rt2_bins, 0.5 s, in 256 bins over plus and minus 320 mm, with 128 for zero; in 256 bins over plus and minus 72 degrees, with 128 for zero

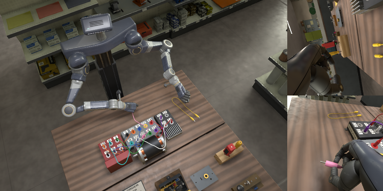R 331 35 72, -34 21 -92, 52 85 0, 1, tips 17 34 107, 19 57 109, 7 44 63, -10 41 57, -22 41 51. L 550 417 202, 49 69 -53, -82 57 0, 14, tips 17 -26 106, 17 -68 108, 6 -43 74, -10 -41 65, -21 -39 60. Base. Camera 1184 -221 1587, -50 21 -84, 46 88 -5

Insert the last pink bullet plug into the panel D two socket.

0 145 117 178 115 105 147 254 128 131 126 129 126 126 128 128 128 128 129 128 128 128 128 128 128 128 128 128 128 216 128 128 128 128 128 128 128 128 128 128 128 128 128 128 128 128 128 128
